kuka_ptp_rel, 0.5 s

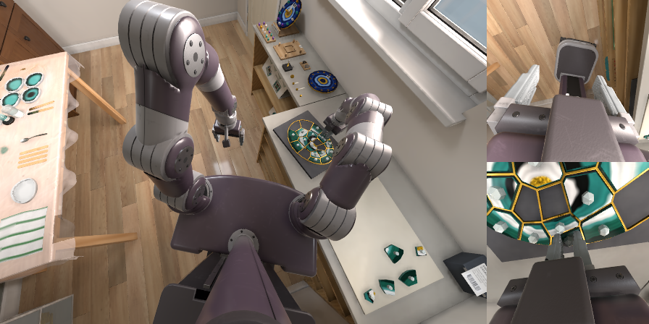R joints 20 64 25 48 0 44 -151, 540 -362 798, -1 0 -100, 75 66 -1, 21. L joints -13 14 18 129 0 19 13, 326 126 964, 0 0 -100, 0 -100 0, 94. Torso joints 737. Base. Camera -2 8 1586, 36 6 -93, 17 -99 0

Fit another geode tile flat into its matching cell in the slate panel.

R: PTP_REL {A1 0.70, A2 -5.79, A3 1.35, A4 3.96, A5 0.06, A6 0.50, A7 1.01}
R: GRIP(20.3)
L: PTP_REL {A1 -0.03, A2 -0.05, A3 0.01, A4 0.06, A5 -0.02, A6 -0.03, A7 0.06}
